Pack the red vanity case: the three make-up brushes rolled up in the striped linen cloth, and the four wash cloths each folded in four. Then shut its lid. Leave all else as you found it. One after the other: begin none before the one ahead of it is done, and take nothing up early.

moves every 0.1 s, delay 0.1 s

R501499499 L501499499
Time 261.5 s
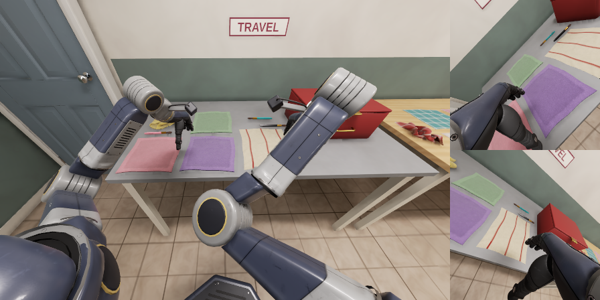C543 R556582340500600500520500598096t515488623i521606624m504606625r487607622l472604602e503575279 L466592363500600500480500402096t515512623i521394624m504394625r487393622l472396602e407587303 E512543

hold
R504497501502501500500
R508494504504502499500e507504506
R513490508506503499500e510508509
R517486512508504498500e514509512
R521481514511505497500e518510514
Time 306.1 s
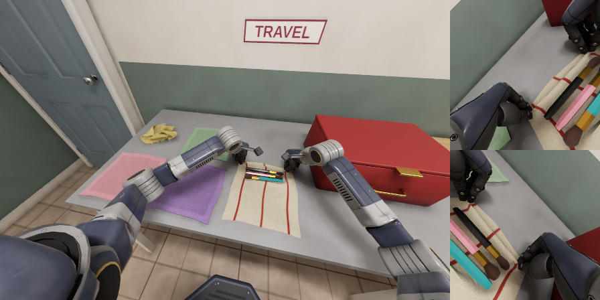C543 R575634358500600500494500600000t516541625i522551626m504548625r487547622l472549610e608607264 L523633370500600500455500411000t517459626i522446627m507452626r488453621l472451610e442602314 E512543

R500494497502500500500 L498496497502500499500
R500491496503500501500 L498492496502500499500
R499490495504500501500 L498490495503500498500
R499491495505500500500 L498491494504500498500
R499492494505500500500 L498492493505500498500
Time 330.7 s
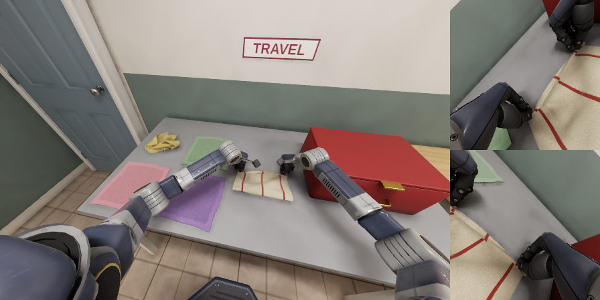C543 R577650367500600500495500600000t515541624i522549625m507549626r487546622l472549610e608604268 L524650371500600500455500411000t516459625i522451625m507452626r488453622l472451609e445612308 E512543

hold
Rr500501500 Lt504464481
Rt503525488i498488494m498493496r500505500l499504500 Lt503473487i498513494m498506496r499495500l499496501
Rt501504497i499504500m497507499r500510500l499511501 Lt500495496i499497499m497492499r499487500l498489501
Rt500487500i499517500m498515500r499519500l499519500 Lt499513499i498483500m499482501r500482501l500482500
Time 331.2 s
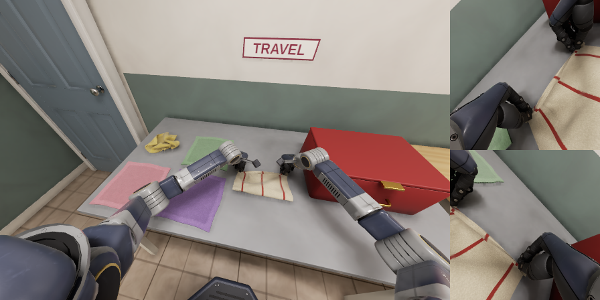C543 R577650367500600500495500600000t516541624i524549625m507550626r487549622l472551610e608604268 L524650371500600500455500411000t516458624i525453625m506451625r487451622l472449610e445612307 E512543

Rt499483500i498517500m498518499r500514500 Lt499519501i495479501m499480501r500482501l501483499
Rt500481501i498518499m499515500r501509499l501508499 Lt499520501i498482500m499484500r501489499
Rt500491501i499508500m499507500r501506500l501506499 Lt500509501i499491500m499494499l501494500
Rt500498500i499503500 Lm500500499
Li499500500
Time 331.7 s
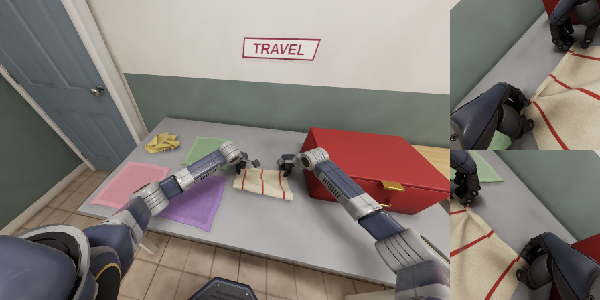C543 R577650367500600500495500600030t515524624i521570625m504569625r488567621l472569609e608604268 L524650371500600500455500411030t515476624i521431625m504430625r488432621l473430609e445612307 E512543

Rt500501500i500499500 Lt500499500i500501500m500501500
hold
hold
R499491499t500492500i500508500m500508500r500509500l500508500e503493503 L499491500
R499482499t500483500i500517500m500517500r500516500l500517500 L498482501499500501500
R498478499501501500500t500477500i500522500m500519500r500523500l500522498 L495477501499499501500
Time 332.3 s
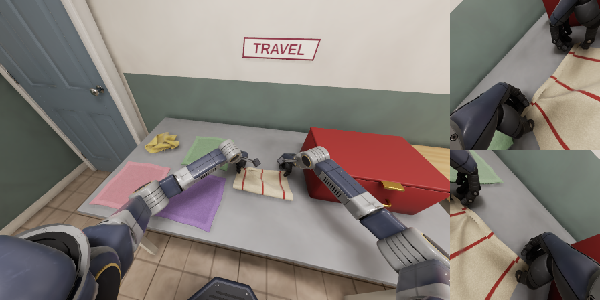C543 R577646367500600500495500600042t515518624i521576625m504576625r488576622l472579609e609601268 L524646371500600500455499411028t515475624i521432625m504431625r488431621l473429610e445610309 E512543

R495478497501502500500t500483500m500517500r500516500 L492476500500498500500e496490506
R491481492500503500500m500509500r500510500 L484478498500497500500e489493502
R485485487500504500500i500503500 L476482496500497500500e484497498
R481488483500505500500 L470484495500497500500
R479490480500505500500 L466486494500497500500
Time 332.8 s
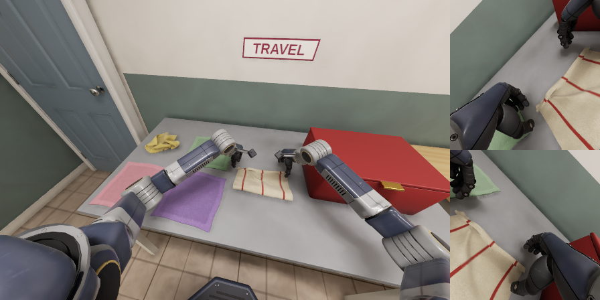C543 R571637362500600501501499600076t515501624i521592625m504592626r487593622l472594607e610600268 L514636371500600500459500409028t515475624i521432625m504431625r488431621l473429610e438608309 E512543

R479494479500505500500 L466487493500497500500
R479497480499505500500 L468487492500497500500
R478498482499505500500 L471488490500496500500
R477499482500504500500e495503504 L472489489
R476500482500504500500e494503505 L472489488499497500500e482500491
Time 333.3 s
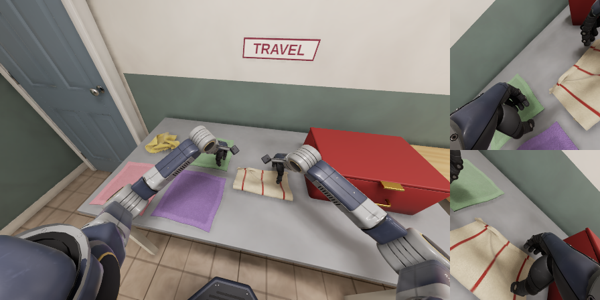C543 R559636352500600501511499599076t515501624i521593625m504592625r487593622l472594607e608603268 L497629366500600500465500406028t515475624i521432625m504431625r488431621l473429610e427611302 E512543

R475501482500505500500e491504507 L472489487499497500500
R473502481500505500500 L472490486500497501500
R473503482500504500500 L473492484500497501500
R478503486500503500500 L479494487500497500500
R485502490499503500500 L486496491
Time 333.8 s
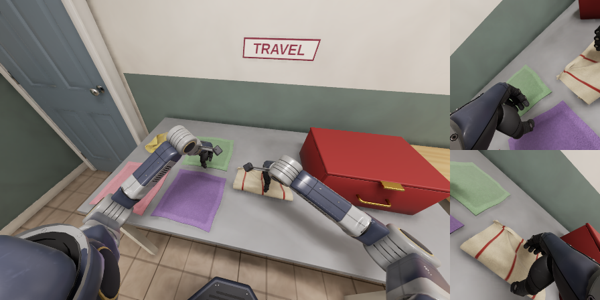C543 R545637343500600501519499598076t515501624i521593625m504592625r487593622l472594607e603606272 L482624359500600500471500404028t515475624i521432625m504431625r488431621l473429610e419613295 E512543

R493502494 L494498495
R498501498500500500500 L499499498
hold
R501499499
hold
hold
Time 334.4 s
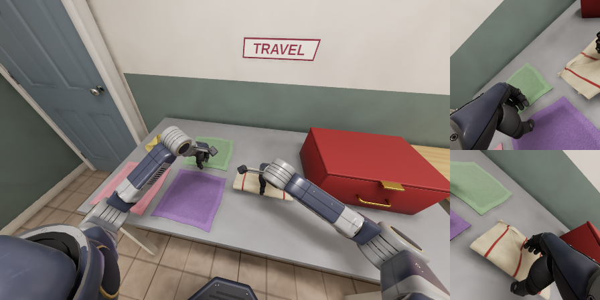C543 R543637341500600500521500598076t515501624i521593625m504592625r487593622l472594607e601607272 L481624358500600500471500404028t515475624i521432625m504431625r488431621l473429610e418613294 E512543

R500503500t500502500i500499500r500495500l500496502
R501507501500501500500t500511501i500494501m500497500
R502511501500502500500t500504500i500496500r500498500
R502513502t500509500i500495500r500498500e500503498
R501514501500501501500t501520498i500489500m500494499e500503497
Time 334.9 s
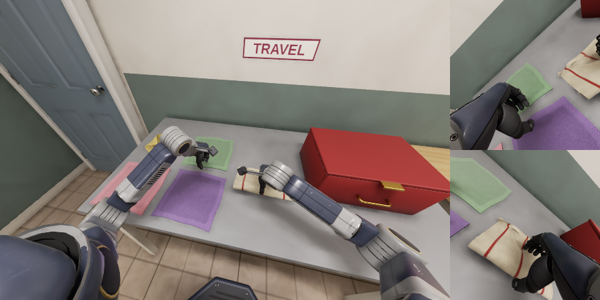C543 R544642342500600500522500598065t515508625i521588626m504589626r488589622l472590609e601608271 L481624358500600500471500404028t515475624i521432625m504431625r488431621l473429610e418613294 E512543

R501514501500502501500t500502500i500498500m500498500
R501514500t500493500i500502500
R500514500
R500511500
R500507499
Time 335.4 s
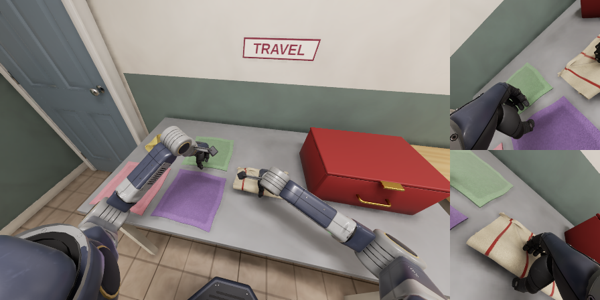C543 R544650343500600500524500597065t515507625i521587626m504587625r488588622l472590609e600611269 L481624358500600500471500404028t515475624i521432625m504431625r488431621l473429610e418613294 E512543

hold
R500501499
hold
hold
R500499499
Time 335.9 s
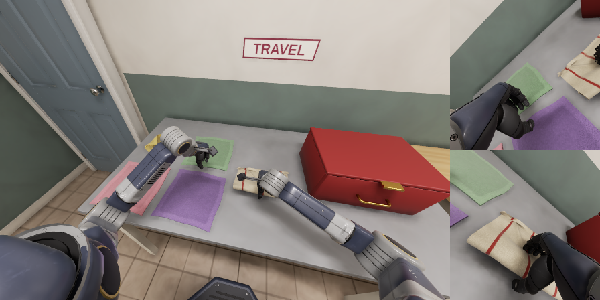C543 R544651343500600500524500597066t515506625i521587626m504587625r488588622l472590609e600612269 L481624358500600500471500404028t515475624i521432625m504431625r488431621l473429610e418613294 E512543

Rt500504500i500497500m500496500r500497500l500496500
Rt500511500i500489500m500488500r500489500l500489500
Rt500511500m500488500r500489500l500489500
Rt500511500i500489500m500488500r500488499l500489500
Rt500510500i500487500m500487500r500487499l500488500
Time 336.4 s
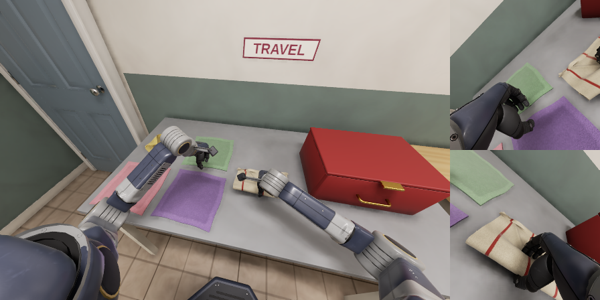C543 R544651343500600500524500597046t515516625i521577626m504576626r488578622l472579609e600612269 L481624358500600500471500404028t515475624i521432625m504431625r488431621l473429610e418613294 E512543

Rt500510500i500488500r500488500l500489500
Rt500498499i500493499m500493499r500495500l500495500
Rt500504499i500496499m500498499r500493500l500494500
Rt500510498i500494499m500496499r500493500l500493500
Rt501519497i500491498m500494499
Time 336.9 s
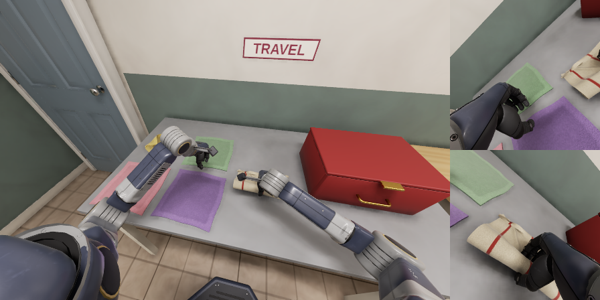C543 R544651343500600500524500597029t515521624i521566625m504566625r487563622l472565609e600612269 L481624358500600500471500404028t515475624i521432625m504431625r488431621l473429610e418613294 E512543

Rt501519496i500490498
Ri499490497m501494498r500497499l500498500
Rt501513497i499491498m500496499r500497499l500497500
Rt501511497
Ri500492498m500498500l501497500
